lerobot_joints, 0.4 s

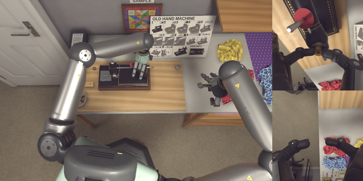R joints 142 33 -133 95 -77 40 113, 544 -270 378, 0 0 -100, 89 45 0, 30, tips 0 -25 129, 23 102 129, 0 23 131, -23 103 129. L joints 114 10 -128 70 -65 34 -31, 643 114 218, -1 -1 -100, 100 -1 -1, 11, tips 0 17 129, 23 -88 141, 0 -12 130, -23 -87 141. Torso joints 760. Base. Camera 154 -66 1199, 31 14 -94, 40 -92 -1
{"right_j1.pos": 141.6, "right_j2.pos": 32.9, "right_j3.pos": -132.9, "right_j4.pos": 94.9, "right_j5.pos": -77.4, "right_j6.pos": 40.1, "right_j7.pos": 113.5, "right_grip.pos": 24, "right_thumb_x.pos": 0.0, "right_thumb_y.pos": -25.0, "right_thumb_z.pos": 129.2, "right_index_x.pos": 23.0, "right_index_y.pos": 102.3, "right_index_z.pos": 129.5, "right_middle_x.pos": 0.0, "right_middle_y.pos": 23.1, "right_middle_z.pos": 130.6, "right_ring_x.pos": -23.0, "right_ring_y.pos": 102.7, "right_ring_z.pos": 128.9, "left_j1.pos": 113.9, "left_j2.pos": 9.8, "left_j3.pos": -128.1, "left_j4.pos": 69.9, "left_j5.pos": -65.4, "left_j6.pos": 33.8, "left_j7.pos": -30.9, "left_grip.pos": 9, "left_thumb_x.pos": 0.0, "left_thumb_y.pos": 16.8, "left_thumb_z.pos": 128.6, "left_index_x.pos": 23.0, "left_index_y.pos": -87.6, "left_index_z.pos": 140.8, "left_middle_x.pos": 0.0, "left_middle_y.pos": -12.4, "left_middle_z.pos": 130.1, "left_ring_x.pos": -23.0, "left_ring_y.pos": -86.6, "left_ring_z.pos": 141.2, "t1.pos": 760.2, "forward.pos": 0.0, "left.pos": 0.0, "turn_left.pos": 0.0}

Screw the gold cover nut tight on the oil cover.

{"right_j1.pos": 141.7, "right_j2.pos": 32.9, "right_j3.pos": -132.9, "right_j4.pos": 94.9, "right_j5.pos": -77.5, "right_j6.pos": 40.1, "right_j7.pos": 113.5, "right_grip.pos": 24, "right_thumb_x.pos": 0.0, "right_thumb_y.pos": -24.7, "right_thumb_z.pos": 129.1, "right_index_x.pos": 23.0, "right_index_y.pos": 102.8, "right_index_z.pos": 129.5, "right_middle_x.pos": 0.0, "right_middle_y.pos": 23.3, "right_middle_z.pos": 130.7, "right_ring_x.pos": -23.0, "right_ring_y.pos": 102.8, "right_ring_z.pos": 128.8, "left_j1.pos": 114.4, "left_j2.pos": 9.9, "left_j3.pos": -128.8, "left_j4.pos": 70.5, "left_j5.pos": -64.7, "left_j6.pos": 34.1, "left_j7.pos": -59.8, "left_grip.pos": 0, "left_thumb_x.pos": 0.0, "left_thumb_y.pos": 10.4, "left_thumb_z.pos": 125.3, "left_index_x.pos": 23.0, "left_index_y.pos": -83.6, "left_index_z.pos": 142.6, "left_middle_x.pos": 0.0, "left_middle_y.pos": -3.4, "left_middle_z.pos": 125.7, "left_ring_x.pos": -23.0, "left_ring_y.pos": -80.9, "left_ring_z.pos": 144.2, "t1.pos": 759.7, "forward.pos": 0.0, "left.pos": 0.0, "turn_left.pos": 0.0}
